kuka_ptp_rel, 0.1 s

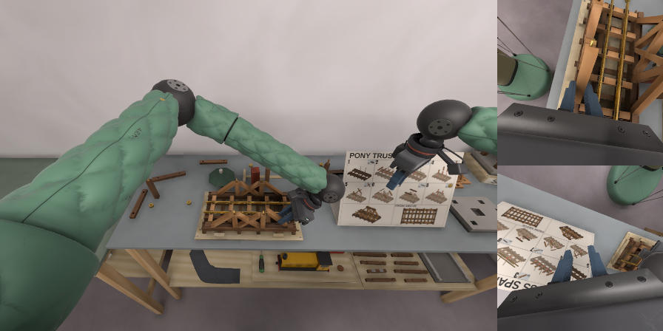R joints 115 82 -118 132 90 -86 16, 542 -428 1162, 0 0 -100, -54 84 0, 30. L joints 90 0 -117 105 93 -100 16, 530 -111 977, -1 60 -80, 100 1 0, 17. Torso joints 835. Base. Head 1 43. Camera 146 -6 1598, 73 2 -69, 3 -100 -1

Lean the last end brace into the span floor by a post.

L: PTP_REL {A1 -0.17, A2 -0.04, A3 -0.13, A4 -0.14, A5 -0.17, A6 0.08, A7 -0.03}
L: GRIP(0.0)
